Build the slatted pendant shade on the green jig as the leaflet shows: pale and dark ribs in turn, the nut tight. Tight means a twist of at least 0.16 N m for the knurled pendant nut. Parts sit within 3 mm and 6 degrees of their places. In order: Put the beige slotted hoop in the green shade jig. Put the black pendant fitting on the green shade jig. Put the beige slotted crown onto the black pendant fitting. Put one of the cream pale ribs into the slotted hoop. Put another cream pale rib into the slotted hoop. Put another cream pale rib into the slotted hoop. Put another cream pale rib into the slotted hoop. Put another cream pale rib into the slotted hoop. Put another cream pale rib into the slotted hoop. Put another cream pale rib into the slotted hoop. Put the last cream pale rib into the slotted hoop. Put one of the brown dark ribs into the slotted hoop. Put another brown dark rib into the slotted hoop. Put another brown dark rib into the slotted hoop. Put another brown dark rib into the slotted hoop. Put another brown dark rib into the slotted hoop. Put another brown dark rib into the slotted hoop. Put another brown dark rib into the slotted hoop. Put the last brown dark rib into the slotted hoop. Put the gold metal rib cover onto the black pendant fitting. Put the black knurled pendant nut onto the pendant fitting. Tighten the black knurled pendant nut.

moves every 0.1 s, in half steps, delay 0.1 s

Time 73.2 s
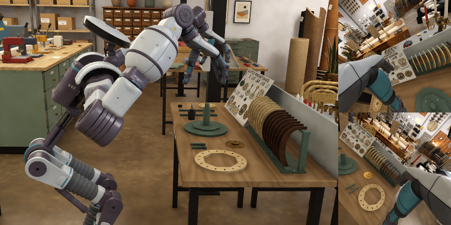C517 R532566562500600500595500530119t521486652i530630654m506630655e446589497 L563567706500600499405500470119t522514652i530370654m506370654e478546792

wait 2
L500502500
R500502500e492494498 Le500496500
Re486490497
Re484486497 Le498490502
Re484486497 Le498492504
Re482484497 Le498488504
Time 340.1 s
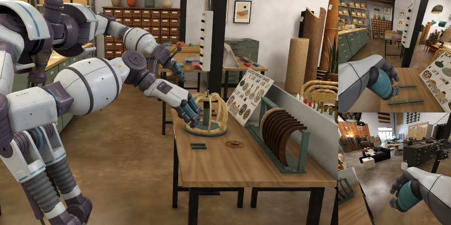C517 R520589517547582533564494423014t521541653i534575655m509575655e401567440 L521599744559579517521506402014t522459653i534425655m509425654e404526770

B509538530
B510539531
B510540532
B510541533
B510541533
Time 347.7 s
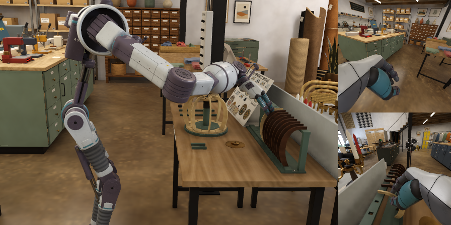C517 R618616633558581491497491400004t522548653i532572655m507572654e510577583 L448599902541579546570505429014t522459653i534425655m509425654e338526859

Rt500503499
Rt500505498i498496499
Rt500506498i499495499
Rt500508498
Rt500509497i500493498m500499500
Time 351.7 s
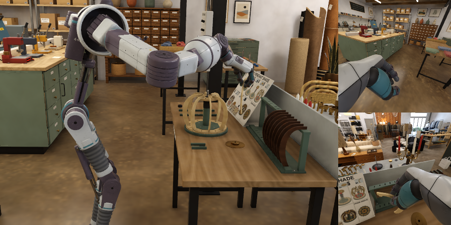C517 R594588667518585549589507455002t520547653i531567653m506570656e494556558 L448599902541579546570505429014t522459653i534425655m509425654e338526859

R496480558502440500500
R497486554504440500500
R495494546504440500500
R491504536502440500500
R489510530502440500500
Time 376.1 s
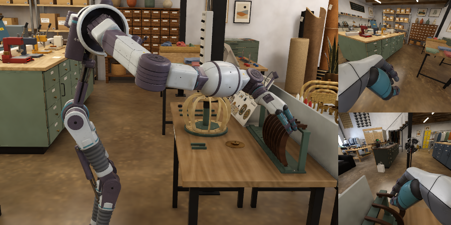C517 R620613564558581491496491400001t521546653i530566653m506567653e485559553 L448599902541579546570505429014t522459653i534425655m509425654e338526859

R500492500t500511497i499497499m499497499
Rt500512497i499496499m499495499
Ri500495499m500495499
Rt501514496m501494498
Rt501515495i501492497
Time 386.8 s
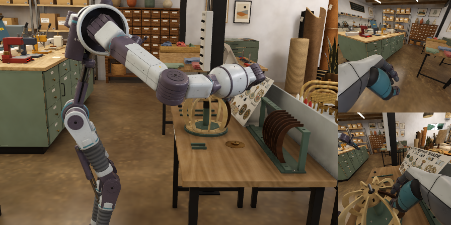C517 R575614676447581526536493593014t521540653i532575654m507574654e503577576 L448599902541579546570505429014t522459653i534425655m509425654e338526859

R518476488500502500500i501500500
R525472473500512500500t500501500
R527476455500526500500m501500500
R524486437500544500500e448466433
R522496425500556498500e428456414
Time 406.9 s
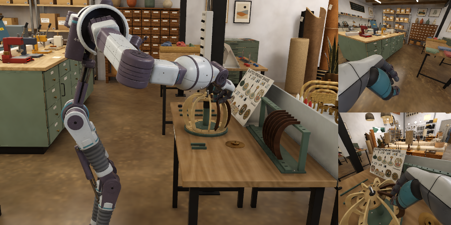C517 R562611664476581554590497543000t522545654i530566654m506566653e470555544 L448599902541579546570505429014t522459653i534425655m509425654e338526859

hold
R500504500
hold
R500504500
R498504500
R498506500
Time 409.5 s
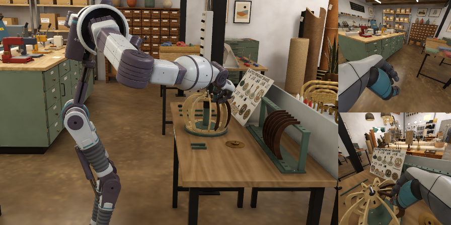C517 R562611664476581554590497543000t522545654i530566654m506565653e470554544 L448599902541579546570505429014t522459653i534425655m509425654e338526859

R500502500
R500504500
hold
R500504500
hold
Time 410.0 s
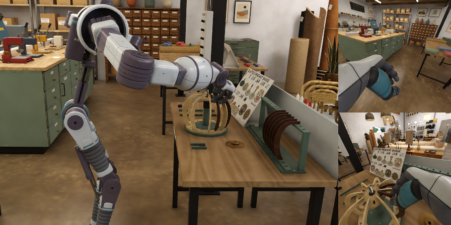C517 R562611664476581554590497543000t522545654i530566654m506565653e470555544 L448599902541579546570505429014t522459653i534425655m509425654e338526859

R500504500
R500504500
R500506500
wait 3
R500504500
R500502500
R500500500
R500498500
R500496500
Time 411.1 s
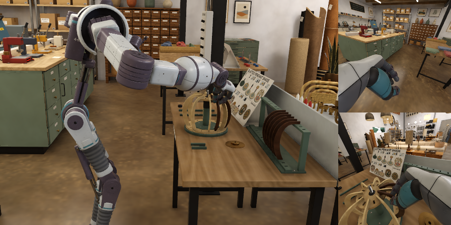C517 R562611663476581554590498543000t522545654i530566654m506566653e470555544 L448599902541579546570505429014t522459653i534425655m509425654e338526859

hold
R500496500
hold
hold
hold
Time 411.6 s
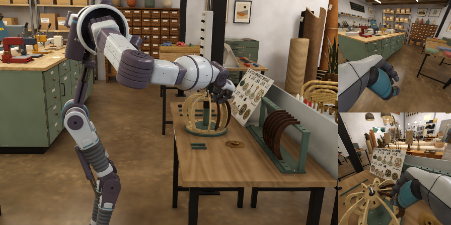C517 R562611663476581554590497543000t522545654i530566654m506565653e470555544 L448599902541579546570505429014t522459653i534425655m509425654e338526859

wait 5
R500502500502498502500
R500502498
hold
hold
hold
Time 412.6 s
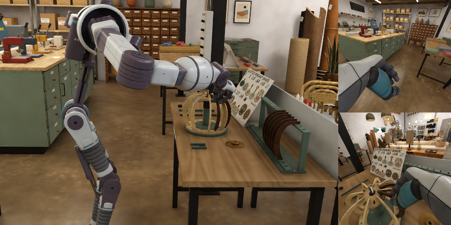C517 R562611663475580555590498544000t522545654i530566654m506565653e470555544 L448599902541579546570505429014t522459653i534425655m509425654e338526859

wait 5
R500502500
hold
R500504500
hold
R500504500
hold
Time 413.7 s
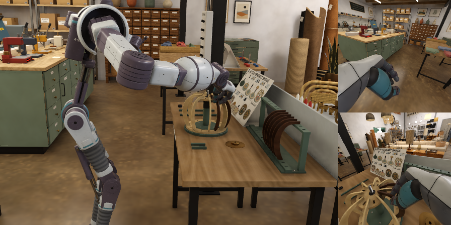C517 R562612663475580555590498544000t522545654i530566654m506565653e470556544 L448599902541579546570505429014t522459653i534425655m509425654e338526859

R500502500
R500502500
hold
hold
hold
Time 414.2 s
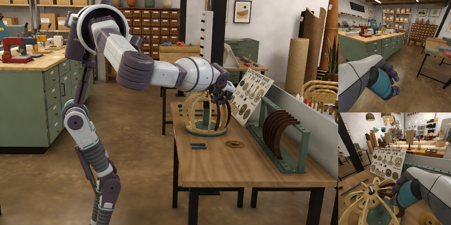C517 R562612663475580555590498544000t522545654i530566654m506565653e470556544 L448599902541579546570505429014t522459653i534425655m509425654e338526859

hold
hold
R500502500
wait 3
R500504500
R500506500
R500508500
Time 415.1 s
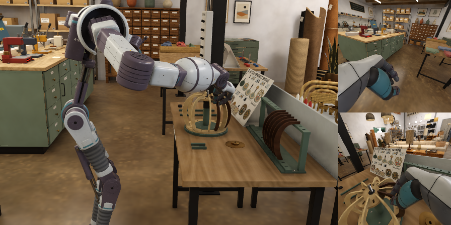C517 R562613663475580555590498544000t522545654i530566654m506565653e470556544 L448599902541579546570505429014t522459653i534425655m509425654e338526859

hold
R500504500
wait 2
R498502500t500507498i500496498m500500499
R498500500t500502500i500499500m500500499
R498500500t500499500i500501500m500500501
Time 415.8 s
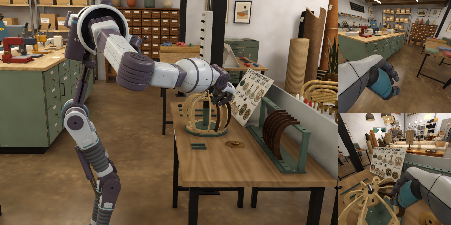C517 R562614663475580555590498544001t522545654i531566654m506566653e470557544 L448599902541579546570505429014t522459653i534425655m509425654e338526859

R498500500m500500501
R498500500t500499500
Rt500499500i500501500m500501499
Rt500497499i499503500m500503499
Rt500494499i500507500m500507500
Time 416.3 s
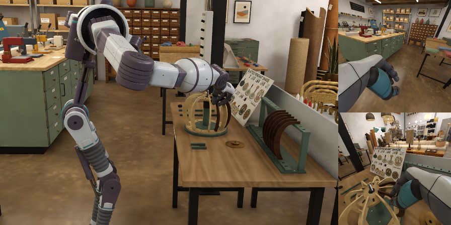C517 R562613663475580555590498544004t522543655i531568654m506567654e469556544 L448599902541579546570505429014t522459653i534425655m509425654e338526859

Rt500497499i502506500m501507501
R502496498m502505501
R504486490t500501500i502501501
R506472484
R509454480t499501500i501500500m501500500
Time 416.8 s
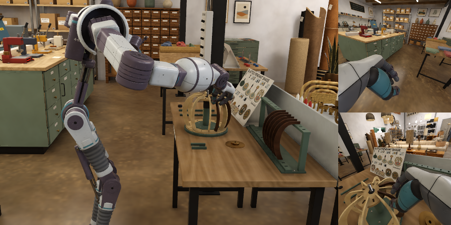C517 R562612662475580555590498544015t522539653i532575654m508575654e469555544 L448599902541579546570505429014t522459653i534425655m509425654e338526859

R508442482
R504444490
R500458498
R500480500
R500494500
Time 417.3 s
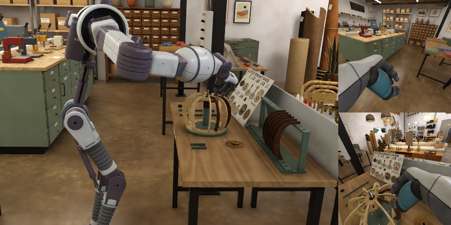C517 R564600659475580555590498544014t521540653i533575654m509575654e469547542 L448599902541579546570505429014t522459653i534425655m509425654e338526859

hold
hold
B499501498
B495506493
B489513484
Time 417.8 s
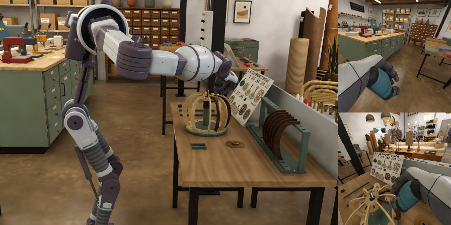C517 R563599658475580555590498543014t521540653i533575654m509575654e468547542 L449599902541579546570506429014t522459653i534425655m509425654e338526859

B482521474
B477527466
B473532461
B472534459
B472534459
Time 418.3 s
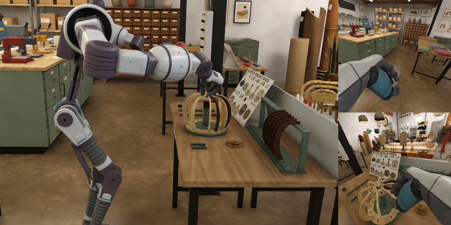C517 R544599651482580557594498533014t521540653i533575654m509575654e440547545 L457599905546579541561505421014t522459653i534425655m509425654e342526873

B475532462
B478527467
B483521474
B489513483
B495505493
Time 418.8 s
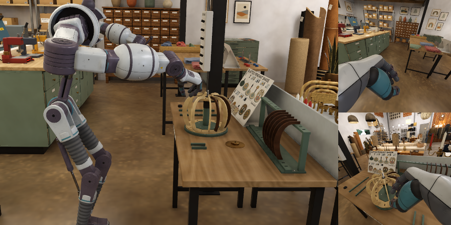C517 R521598645489580559598498521014t521540653i533575654m509575654e403546553 L466599909551579535551505414014t522459653i534425655m509425654e348526891

hold
hold
hold
hold
hold
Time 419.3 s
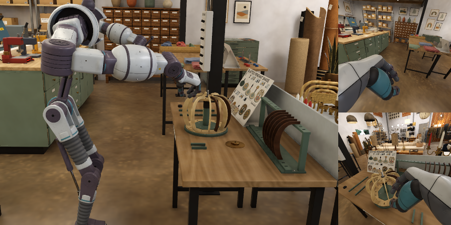C517 R521599644489580559598498521014t521540653i533575654m509575654e400547553 L467599908551579535551506414014t522459653i534425655m509425654e349526893

hold
hold
hold
hold
R500500500
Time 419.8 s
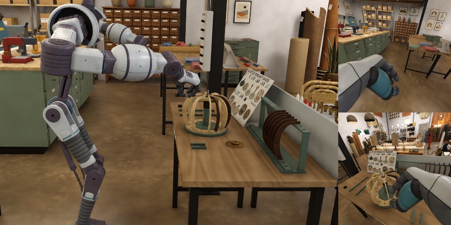C517 R521599644489580559598498521014t521540653i533575654m509575654e400547554 L467599908551579535551505414014t522459653i534425655m509425654e349526893

R511496494500508500500
R534492476500520500500
R558488459500532498500
R574488447500542498500
R583492441498548498500
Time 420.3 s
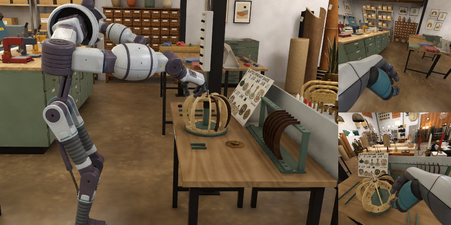C517 R532597637502580560600498500014t521540653i533575654m509575654e401548554 L467599908551579535551505414014t522459653i534425655m509425654e349526893

R587494440497550497500
R588498442497550497500
R586500442497550497500
R588500442497550497500
R588500442497550497500
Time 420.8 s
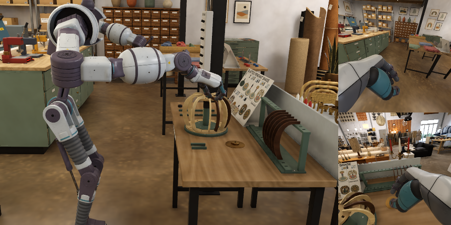C517 R556596621528580553591496458014t521540653i533575654m509575654e410562559 L467599908551579535551505414014t522459653i534425655m509425654e349526893

R588502444496550499500
R588502444496550499500
R590500445496550499500
R588500446496552499500
R589502448496552499500
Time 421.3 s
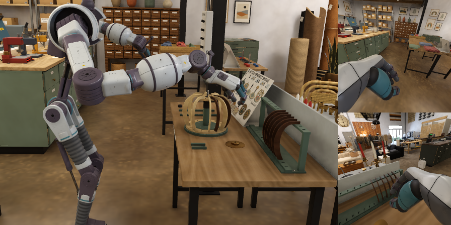C517 R577596607546581537568496427014t521540653i533575654m509575654e424576569 L467599908551579535551506414014t522459653i534425655m509425654e349526893

R590502445496550499500e595532569
R589506448496550499500e598522575
R587512448494552499500e600514581
R584528453494552499500
R580542456494550499500
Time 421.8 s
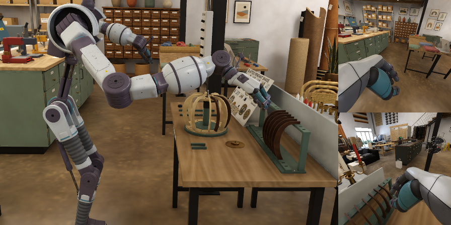C517 R603599590557581510525494403014t521540653i533575654m509575654e454585592 L467599908551579535551506414014t522459653i534425655m509425654e349526893

R568548465496546501500
R552546474496538501500
R533532483496526499500
R513516493
R502504498
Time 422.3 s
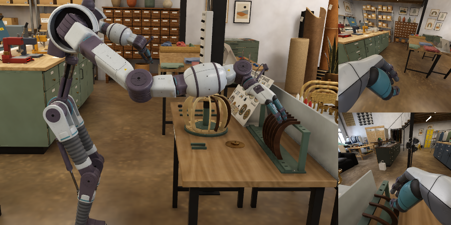C517 R615608583557582492498492400014t521540653i533575654m509575654e470583608 L467599908551579535551506414014t522459653i534425655m509425654e349526893

hold
hold
hold
hold
hold
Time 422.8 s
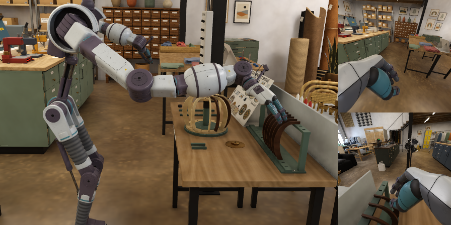C517 R615608583558581492498492400014t521540653i533575654m509575654e470583608 L467599908551579535551505414014t522459653i534425655m509425654e349526893

R504502499
R508508498
R514516499500500498500
R518522498
R518524496498500498500
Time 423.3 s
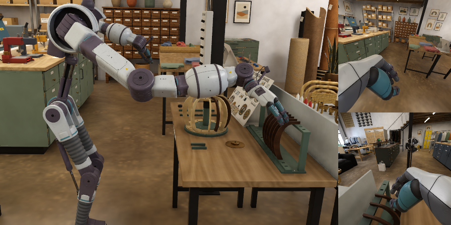C517 R617611582558581492498491400014t521540653i533575654m509575654e471583610 L467599908551579535551505414014t522459653i534425655m509425654e349526893

R515522495
R511516495
R507508496
hold
hold
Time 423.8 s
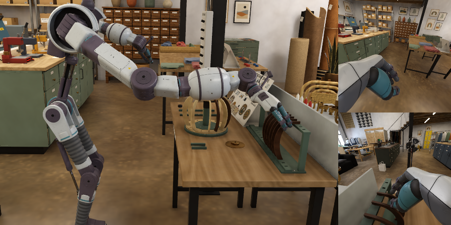C517 R621615581558581491498491400014t521540653i533575654m509575654e474583613 L467599908551579535551505414014t522459653i534425655m509425654e349526893

R500500500
hold
Rt501506500i498497500m498496500
hold
Rt501507499i498497500m499495499
Rt501506499i498496500m499494499
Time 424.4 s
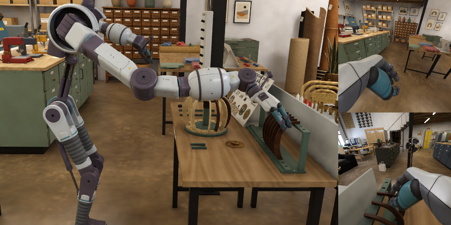C517 R621615581558581491498490400006t522545653i532572654m507571654e474583613 L467599908551579535551505414014t522459653i534425655m509425654e349526893

Rt500506498i499496499m499494498
Rt500510498i499495499m499494498
Ri500496499m499493497
Rt500511497i499495498m500493496
Rt501512496i499493497
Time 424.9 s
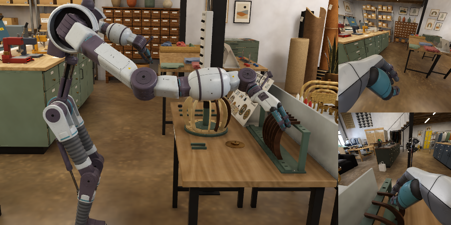C517 R621615581559581491498490400001t521547654i530568654m505569654e474583613 L467599908551579535551505414014t522459653i534425655m509425654e349526893

Rt500512496m501493496
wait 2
R500498498
R500494498
R500488498
R500482498
R498480498e503488493
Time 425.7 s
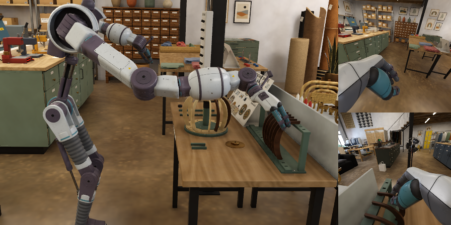C517 R621614581558581491498490400000t521547654i529568654m506568653e474582613 L467599908551579535551505414014t522459653i534425655m509425654e349526893

R498484500e503490493
R500488500
R500496502
hold
hold
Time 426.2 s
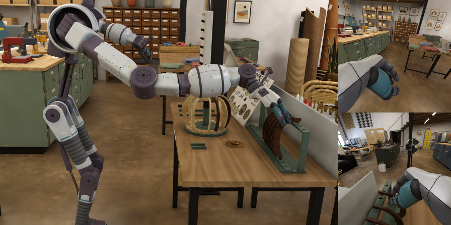C517 R620610581558581491498490400000t521547654i529568654m506567653e474581612 L467599908551579535551505414014t522459653i534425655m509425654e349526893

hold
hold
R485494497500496500500
R464488496502490500500
R437478491502482500500
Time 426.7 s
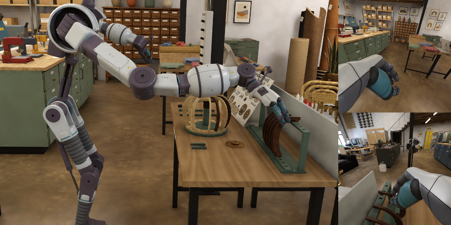C517 R617609581559581493501491400000t521547654i529568654m506567653e470583608 L467599908551579535551505414014t522459653i534425655m509425654e349526893

R419470493502474500500e406520406
R411472505502470500500e399512403
R413476523502470500500e401506413
R418486545502470502500e408504428
R423490558502468502500e417498438
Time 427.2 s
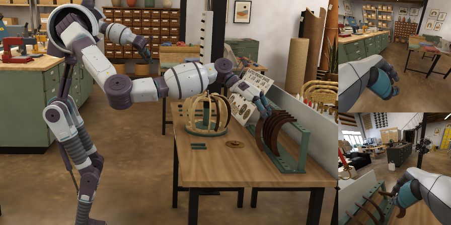C517 R597603584559580506522491403000t521547654i529568654m506567653e450586589 L467599908551579535551505414014t522459653i534425655m509425654e349526893

R427496569504468501500e425494447
R427500577504468501500e431490454
R428500581502470502500e435486457
R428498581502470502500
R428504581503468503500
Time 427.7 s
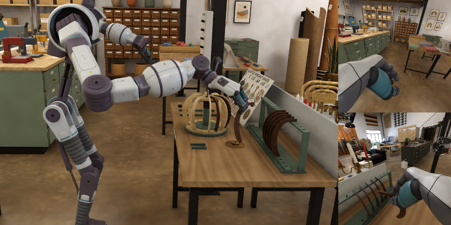C517 R578602604555580522547492412000t521547654i529568654m506567653e430585576 L467599908551579535551505414014t522459653i534425655m509425654e349526893

R430500581503468503500
R430500581502468502500
R428500581504468501500e454470469
R428502581504470501500e459466470
R430502581503470503500e466466475
